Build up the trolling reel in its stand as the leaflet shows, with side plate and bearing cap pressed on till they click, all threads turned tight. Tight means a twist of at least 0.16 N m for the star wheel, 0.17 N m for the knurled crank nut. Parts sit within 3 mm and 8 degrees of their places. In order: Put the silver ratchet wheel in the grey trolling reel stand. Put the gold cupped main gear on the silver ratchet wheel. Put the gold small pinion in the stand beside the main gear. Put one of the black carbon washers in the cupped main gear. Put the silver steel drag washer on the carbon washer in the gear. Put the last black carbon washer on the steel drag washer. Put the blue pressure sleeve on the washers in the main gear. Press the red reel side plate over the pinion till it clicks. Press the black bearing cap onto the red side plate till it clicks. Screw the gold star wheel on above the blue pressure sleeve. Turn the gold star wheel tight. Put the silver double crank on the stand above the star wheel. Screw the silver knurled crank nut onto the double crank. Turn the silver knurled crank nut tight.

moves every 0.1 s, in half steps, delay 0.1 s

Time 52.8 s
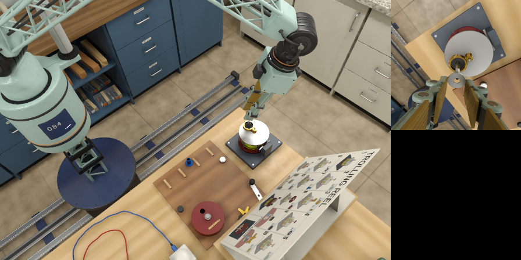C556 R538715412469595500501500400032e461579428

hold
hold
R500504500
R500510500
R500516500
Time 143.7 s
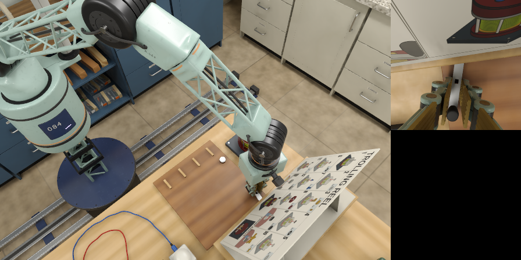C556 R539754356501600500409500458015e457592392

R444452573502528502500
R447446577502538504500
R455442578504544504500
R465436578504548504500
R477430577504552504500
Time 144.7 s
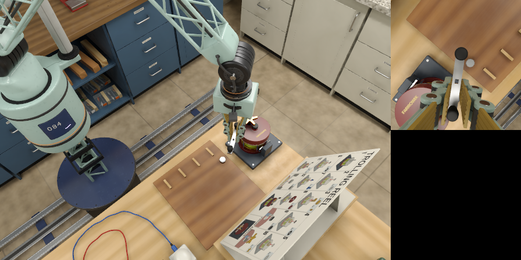C556 R524719396501600499409502541015e440553421

R547432557502546500500
R551440553502540500500
R552460543502532500500
R546484535502524500500
R537512522502516500500
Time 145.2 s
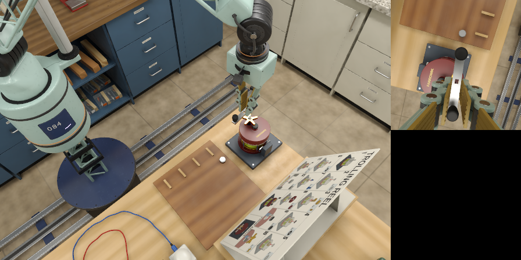C556 R535704409500600499428501570015e440552428

R525532513502510498500
R516544507
R506544504500502496500
R500530502
R500520500
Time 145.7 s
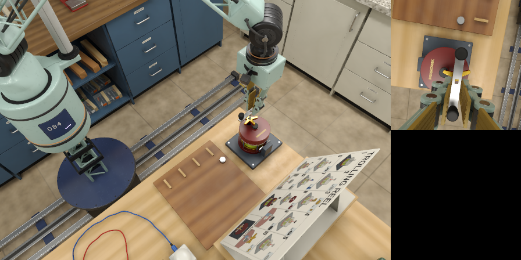C556 R541712413500600500435500576015e446559429

R500508500500500500500
R500506500
hold
hold
hold
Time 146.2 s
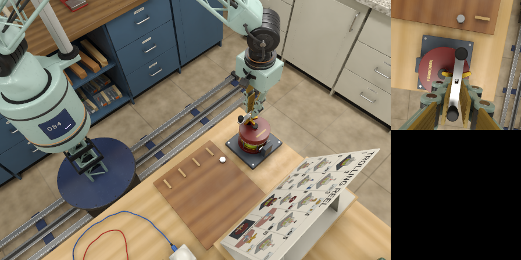C556 R541715413500600500435500576015e447560429

R500502500
R500506500
R500510500
R500510500
hold
hold
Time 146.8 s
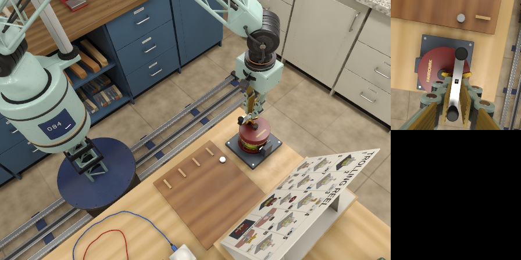C556 R541717413500600500435500576015e448561429

hold
hold
R500506500
R500514500
R500516500
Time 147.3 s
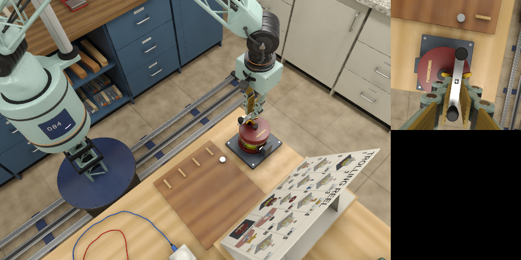C556 R541718413500600500435500576015e449561429

R500510500
R500504500
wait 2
R500500500500500500510
R500500500500500502508
hold
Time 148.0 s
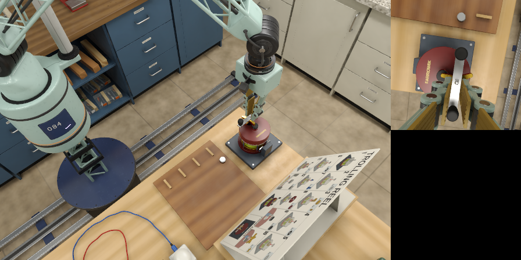C556 R541720413500600500435500576015e449562429

R500500500500500500500
hold
R500500500
hold
hold
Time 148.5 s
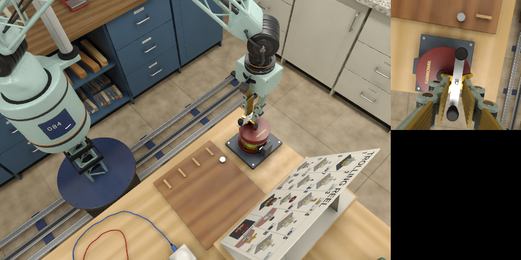C556 R541720413500600500435500576023e449562429

hold
R500478500
R498454498
R490434493
R483430485500502502500
R464432472498502504500
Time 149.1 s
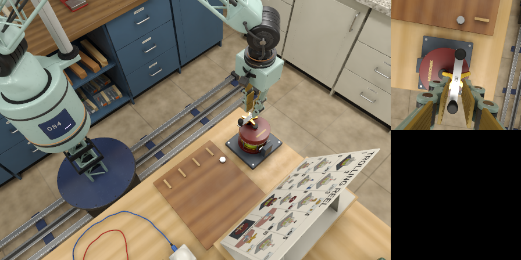C556 R540711413500600500435501576023e445558429

R450440461498500504510
R444466457498500506500
R450498457
R456536465498502508500
R458562467496502508500
